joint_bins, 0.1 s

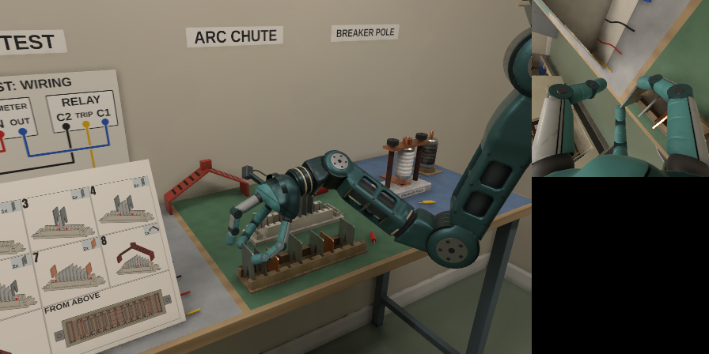R joints -13 7 114 64 -64 129, 474 265 954, 27 64 -72, -28 -66 -69, 53, tips 0 -32 151, 32 19 152, -30 17 152. Torso joints 666. Base. Camera 41 744 1361, 57 -73 -38, -79 -62 -1

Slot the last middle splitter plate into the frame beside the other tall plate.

128 129 129 127 127 130 61 128 128 128 128 128 128 128 128 128 128 128 128 128
